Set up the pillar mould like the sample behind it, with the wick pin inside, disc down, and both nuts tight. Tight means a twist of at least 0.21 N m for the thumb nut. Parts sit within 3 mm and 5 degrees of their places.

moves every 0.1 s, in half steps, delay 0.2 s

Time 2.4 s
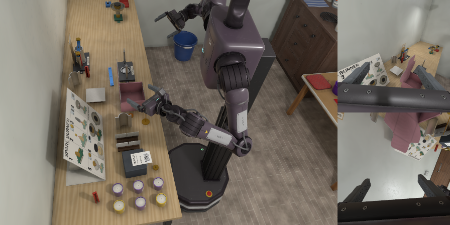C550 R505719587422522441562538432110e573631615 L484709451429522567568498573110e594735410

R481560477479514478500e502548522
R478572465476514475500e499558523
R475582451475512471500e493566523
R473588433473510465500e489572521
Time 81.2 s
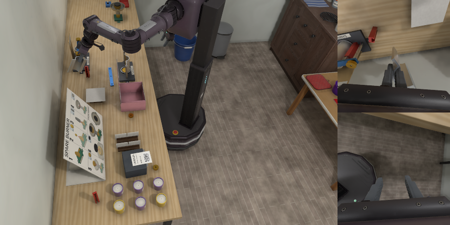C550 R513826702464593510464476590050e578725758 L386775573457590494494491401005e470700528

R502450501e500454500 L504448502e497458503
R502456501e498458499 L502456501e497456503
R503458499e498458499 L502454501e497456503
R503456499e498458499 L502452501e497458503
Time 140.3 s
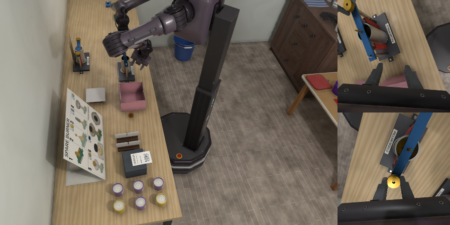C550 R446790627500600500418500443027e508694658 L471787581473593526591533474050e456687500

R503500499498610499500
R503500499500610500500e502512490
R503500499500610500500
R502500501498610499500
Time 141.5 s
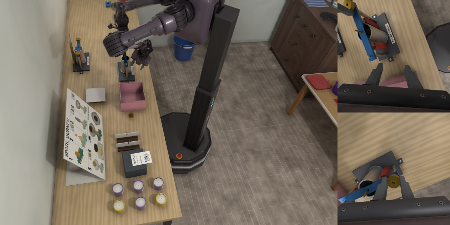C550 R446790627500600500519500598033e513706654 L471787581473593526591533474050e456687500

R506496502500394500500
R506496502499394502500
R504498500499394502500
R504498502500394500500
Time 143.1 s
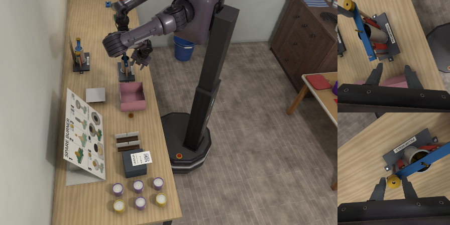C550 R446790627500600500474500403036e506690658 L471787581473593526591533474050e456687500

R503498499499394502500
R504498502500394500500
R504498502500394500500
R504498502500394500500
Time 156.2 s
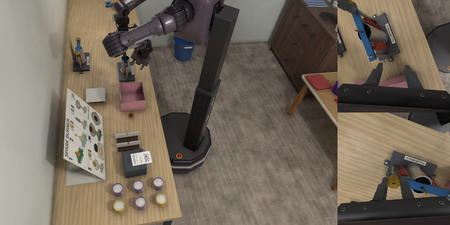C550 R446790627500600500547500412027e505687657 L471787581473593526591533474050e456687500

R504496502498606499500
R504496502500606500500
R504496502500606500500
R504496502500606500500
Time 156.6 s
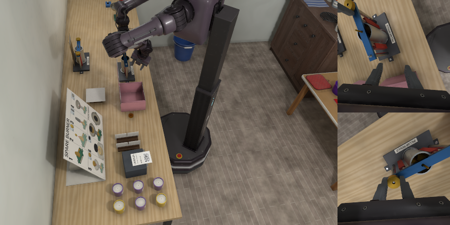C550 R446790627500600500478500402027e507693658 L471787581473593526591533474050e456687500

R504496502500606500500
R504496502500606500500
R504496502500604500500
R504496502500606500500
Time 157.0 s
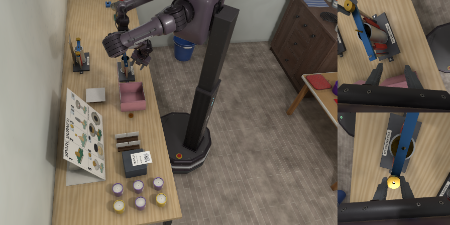C550 R446790627500600500409500458027e509698658 L471787581473593526591533474050e456687500

R504496502500606500500
R506496502498606499500
R506496502498606499500
R506496502500606500500
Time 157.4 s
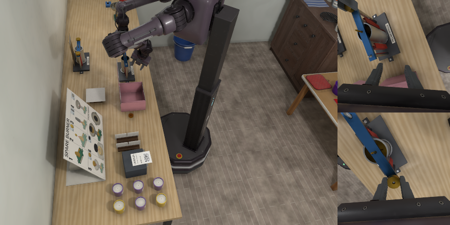C550 R446790627500600500407500536027e511703657 L471787581473593526591533474050e456687500

R506496502500606500500
R506496502498606499500
R506496500498604499510
R506496500498604499509
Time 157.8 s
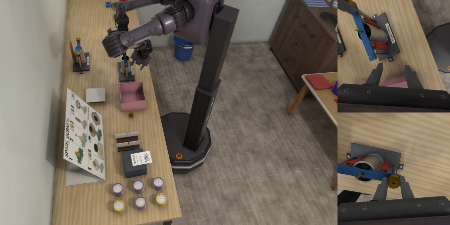C550 R446791627499600500462500592027e513707656 L471787581473593526591533474050e456687500

R506496500498590499500
R506496500498516499500e491490494
R506496500500434500500
R504496500500396500500
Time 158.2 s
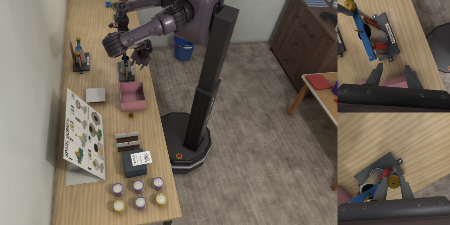C550 R446791627500600500536500593027e515710654 L471787581473593526591533474050e456687500

R503498499500390500500
R502498501500390500500
R504498502500392500500
R504498500500392500500
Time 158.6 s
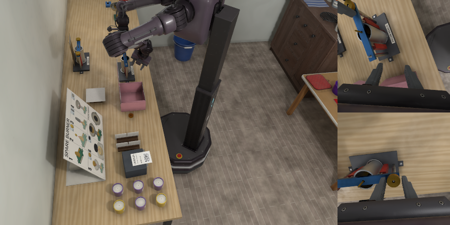C550 R446790627500600500473500596036e513706655 L471787581473593526591533474050e456687500

R504498500500390500500
R504498500500390500500
R503498499499390502500
R502496501499392502500
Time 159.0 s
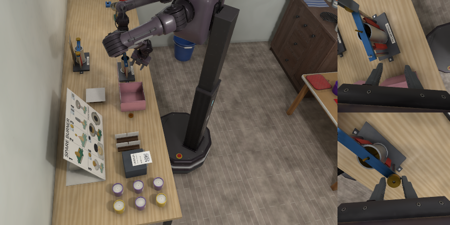C550 R446790627500600500416500554036e511702656 L471787581473593526591533474050e456687500

R504498502500392500500
R504498502500390500500
R504498500500390500500
R504498500500392500500
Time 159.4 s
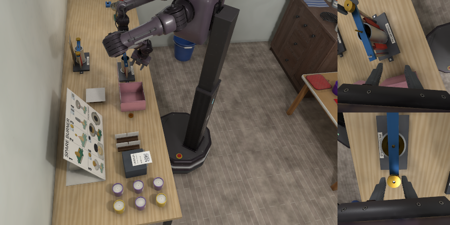C550 R446790627500600500407500464036e510698657 L471787581473593526591533474050e456687500

R504498502499392502500
R504498502499392502500
R504498502500390500500
R504498500500390500500e485470490
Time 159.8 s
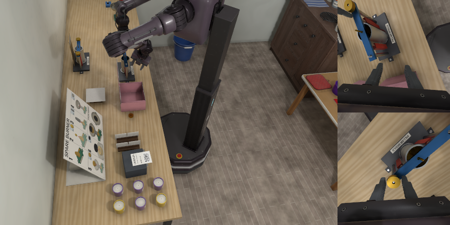C550 R446790627500600500465500406036e508694658 L471787581473593526591533474050e456687500

R504498502500392500500
R502496501500392500500
R503496499499390502500
R504498502499392502500
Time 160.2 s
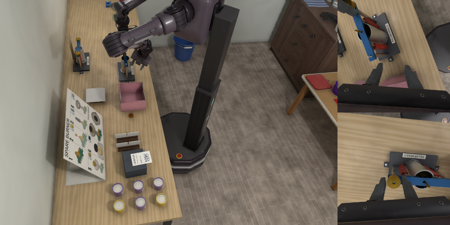C550 R446790627500600500536500407036e505688657 L471787581473593526591533474050e456687500

R506498502500392500482
R504498502500392500500
R504498500500406500500
R504498502500484500500
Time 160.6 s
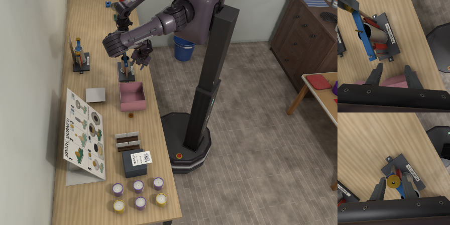C550 R446790627500600500597500474036e503681656 L471787581473593526591533474050e456687500

R503498499500566500500
R506498500498604499500
R506498500498610499500
R504498502500610500500
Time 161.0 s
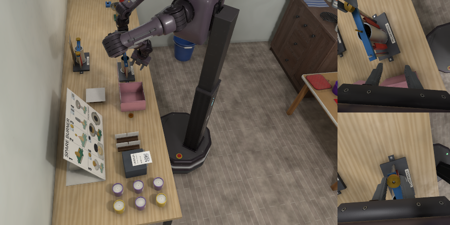C550 R446790627500600500599500489029e503680655 L471787581473593526591533474050e456687500

R504498502500610500500
R504498502500610500500
R504498502500610500500
R504498502500608500500
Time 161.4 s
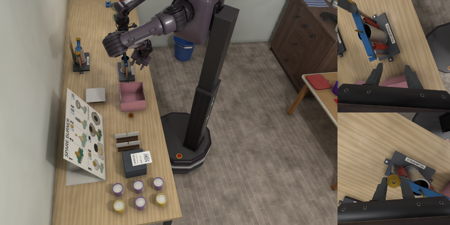C550 R446790627500600500558500419029e505687657 L471787581473593526591533474050e456687500

R504498502500608500500
R504498502498610499500
R504498502498610499500
R504498502500608500500
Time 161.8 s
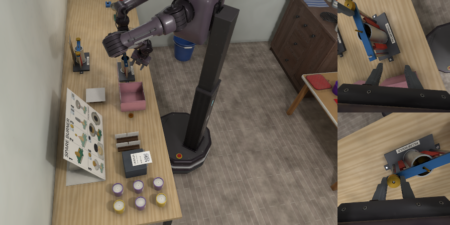C550 R446790627500600500479500402029e507692658 L471787581473593526591533474050e456687500

R504498502500608500500
R504498502500610500500
R504498502500610500500
R504498502500610500500
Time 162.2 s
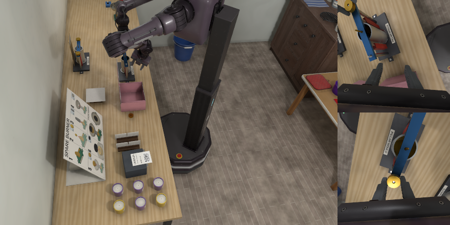C550 R446790627500600500413500450029e509698658 L471787581473593526591533474050e456687500

R504498502500608500500
R504498502500608500500
R504498502500610500500
R504498502498610499500
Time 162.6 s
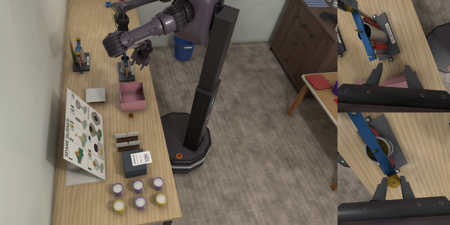C550 R446790627500600500405500531029e511702657 L471787581473593526591533474050e456687500

R504496502498608499500
R504496502500608500500
R504496502500610500510
R504496500500610500507
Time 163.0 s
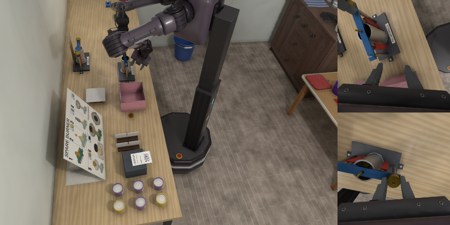C550 R446790627500600500459500591029e513707655 L471787581473593526591533474050e456687500

R504496502500602500500e500504489
R504496502498562499500
R504496500498522499500
hold
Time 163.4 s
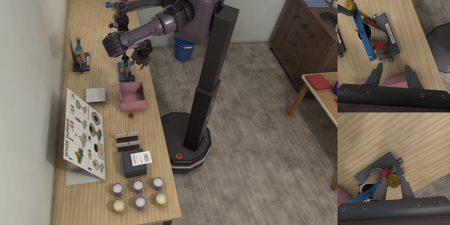C550 R446790627500600500530500596029e515710654 L471787581473593526591533474050e456687500

hold
hold
hold
hold
R504498502500456500500
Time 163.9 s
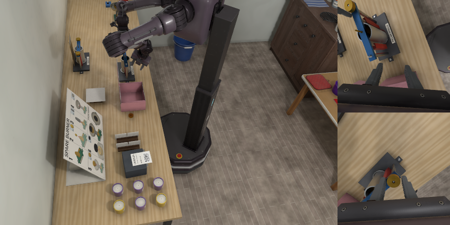C550 R446790627500600500547500588036e515710653 L471787581473593526591533474050e456687500

R504498502499412502500
R504498502501398503500
R504498502502398501500
R504498502500398500500
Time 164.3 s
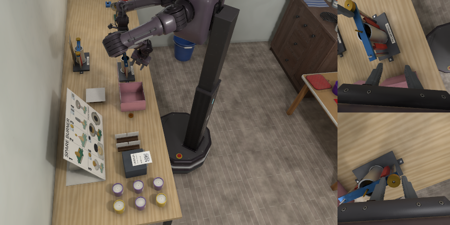C550 R446790627500600499506501600036e514708654 L471787581473593526591533474050e456687500

R504498502500400500500
R504498502500398500500
R504498500500398500500
R504498500499398502500
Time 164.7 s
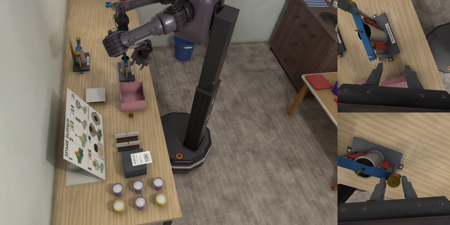C550 R446790627500600500434500575036e513705656 L471787581473593526591533474050e456687500

R504498502499398502500
R504498502500398500500
R502498501500398500500
R503498499500398500500
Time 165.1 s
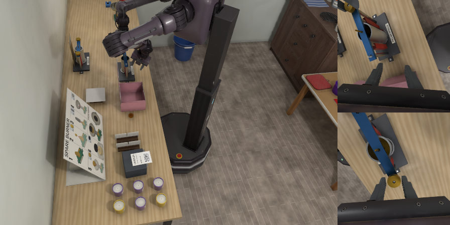C550 R446790627500600500400500507036e511702657 L471787581473593526591533474050e456687500

R504496500499398502479
R504498500499398502500
R506498502500414500500
R504498502500488500500
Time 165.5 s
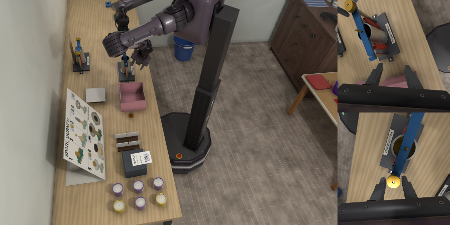C550 R446790627500600500424500435036e509697658 L471787581473593526591533474050e456687500

R504498502500568500500
R504498502500604500500
R504498502500610500500
R504498502500610500500
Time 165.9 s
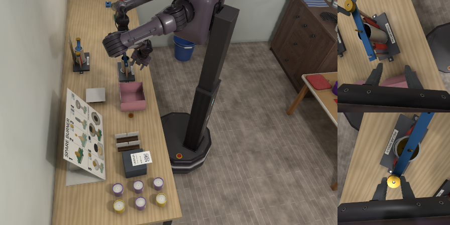C550 R446790627500600500419500442029e509697658 L471787581473593526591533474050e456687500

R504498502500610500500e501512492
R504498500500610500500
R504498500500608500500
R504498500498610499500
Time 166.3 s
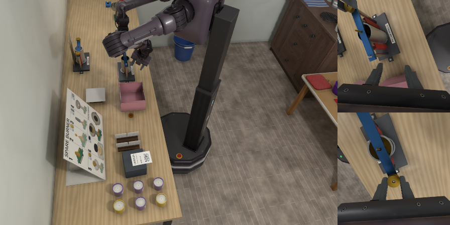C550 R446790627500600500402500521027e511701657 L471787581473593526591533474050e456687500

R504498502500612500500
R504498502500612500500
R504500500500612500500
R504500502500610500500
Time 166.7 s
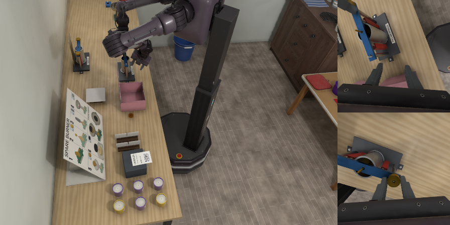C550 R446790627500600500450500586029e513705656 L471787581473593526591533474050e456687500

R504500502498602499500
R504500502498566499500
R504498502500524500500
hold
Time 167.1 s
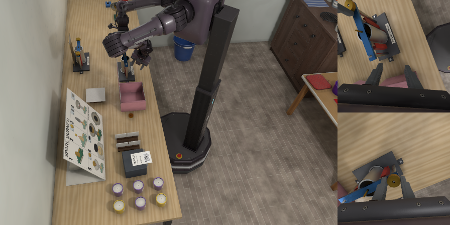C550 R446790627500600500518500598029e514709654 L471787581473593526591533474050e456687500

hold
R504498502500546500500
R504498502500584500500
R504498502500560500500
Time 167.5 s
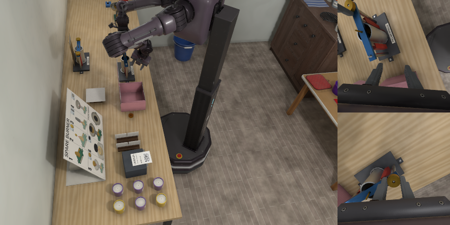C550 R446790627500600500528500596028e515709654 L471787581473593526591533474050e456687500

R504498502500524500500
hold
hold
R504498502500502500511
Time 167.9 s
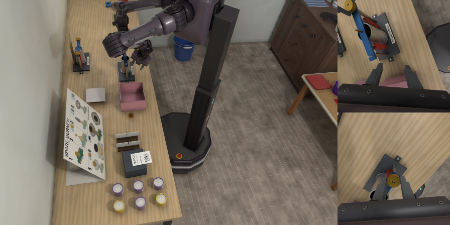C550 R446790627500600500564500577029e515711653 L471787581473593526591533474050e456687500

hold
hold
hold
R504496500 L501498498
R503482499499500502500 L502500484500494500500
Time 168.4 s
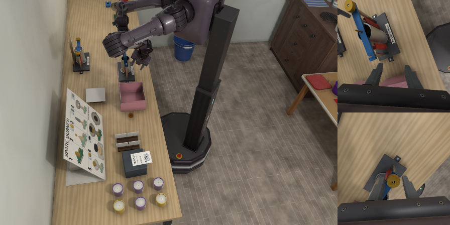C550 R446790627500600500564500577040e515711653 L471787581473593526591533474050e456687500

R503468499e489480511 L505500467500488500500
R503460497499498502500e477450525 L505498457502484501500
R505448498500476506500e482440544 L503498434501474498500
R509438495500450511510e495448554 L504500406501462498500
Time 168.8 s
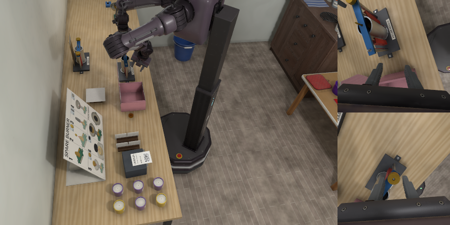C550 R446786627499600500564501577040e515710654 L471787576472593525592533480050e457686497

R511436489502432516500e501444561 L505500392498458499500e566476412
R512436486505422519500e501430561 L506500386494456500500e572476419
R512438486509416521500e500414554 L504500385492456499500
R512442486511416522500e503420545 L503500387493454501500
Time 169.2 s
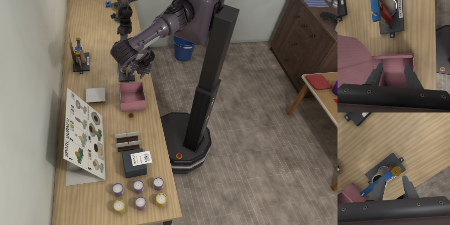C550 R447773625489599499528504596040e513698666 L472787555468593515595532507050e468681481

R510444487512418522500e511442537 L503506391497456503500
R510442487515422521500 L505514396502458501500
R510446491517432522500 L506530405513458499500
R510454497518444520500e510486513 L505544413527460498500e522474488
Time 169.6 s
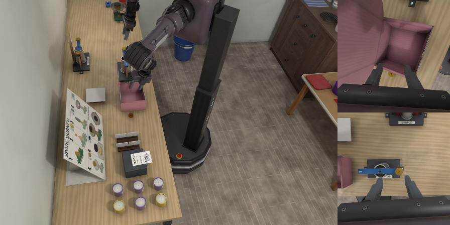C550 R449760622474597496465494594050e515681677 L472788530465594500587533537050e483674468

R509464506514462519500e518474525 L504558426538464496500
R508476516508480516500e522474526 L505572431548464494500
R508486527501498513500e529494529 L504562448543472494500
R509498536495514511500e534520527 L505544465533482494500
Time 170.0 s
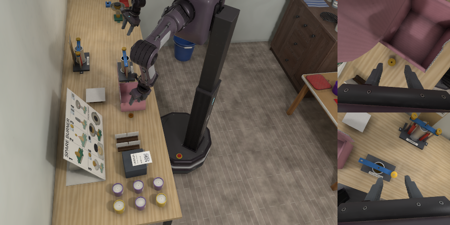C550 R450751622461592496436477573050e519675683 L473799512466593511572518567050e489668465

R511510548488532508500e540532529 L505522483519490495500
R512520557483548506500e539530527 L506506496
R511528563474564507500e542530524 L504500502
R510534567469574507500
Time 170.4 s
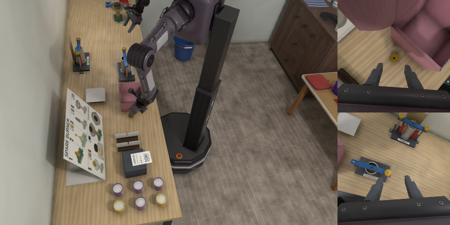C550 R452752630454589498451477584050e527677690 L473808505467591527563500577050e486673466

R508538570465578507500
R508538570465578507500
R519532575473566502500
R533520578484548496500e541504517
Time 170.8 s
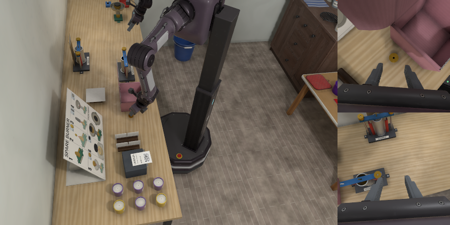C550 R453760645451587504505499600050e537685696 L473808505467591527563500577050e486673466

R541506569496526490500e530488517
R541498553503508486500
R527494530504500491500
R511496511
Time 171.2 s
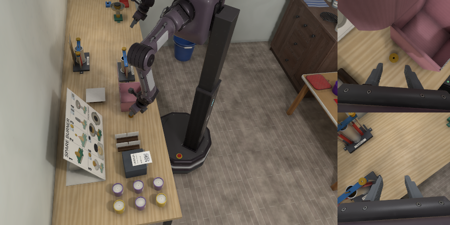C550 R460763661457590510535507593050e547687700 L473808505467591527563500577050e486673466

hold
hold
hold
hold
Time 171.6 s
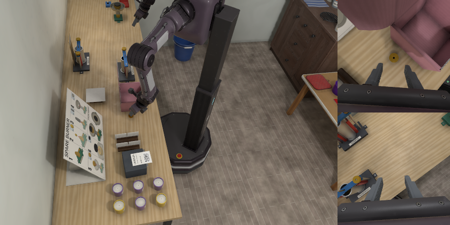C550 R462763663459591511535505593050e549686701 L473808505467591527563500577050e486673466

L504498502
hold
L504498502
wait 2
L495520507
L486542514
L479556520
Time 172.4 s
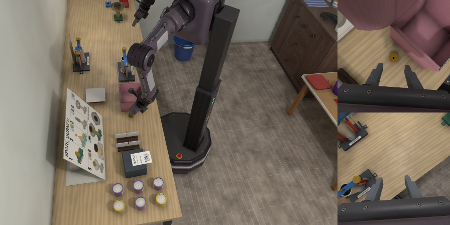C550 R462763663459591511535504594050e548686701 L473808505467591527563500577050e486673466

L480558518500498500469e479558526
L486546514
L494528509
L498510506
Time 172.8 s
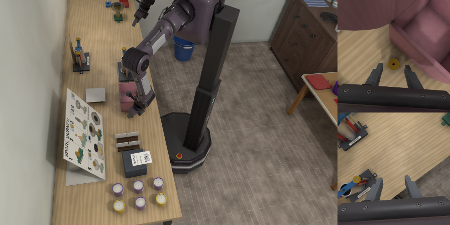C550 R462763663459591511535504594050e548686701 L469819509467591527563500577050e481684471

L502502501
hold
hold
hold
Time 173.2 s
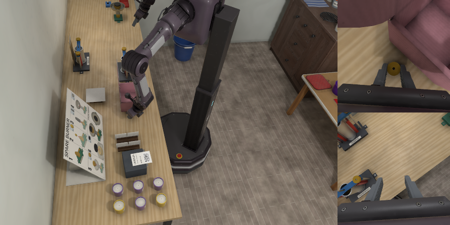C550 R462763663459591511535504594050e549686701 L468823510467591527563500578028e480688473

hold
L503478499
L503452499497500501500
L503426499487500501500
L500406500475502503500
